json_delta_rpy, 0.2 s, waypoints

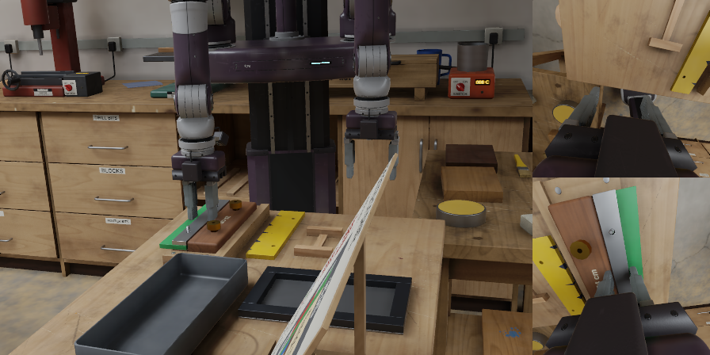R 422 -187 52, -1 0 -100, -27 -96 0, 31. L 365 155 106, 0 0 -100, -27 -96 0, 75. Base. Camera 1640 -26 478, -96 -3 -28, -1 100 -5

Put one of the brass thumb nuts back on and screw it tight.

{"right": {"position": {"x": 0.7, "y": -0.4, "z": 16.0}, "rotation": {"roll": 0.0, "pitch": 0.0, "yaw": 0.5}}, "left": {"position": {"x": 0.1, "y": 0.0, "z": 0.0}}, "base": {"forward": -0.1, "left": 0.0, "turn_left": 0.0}}
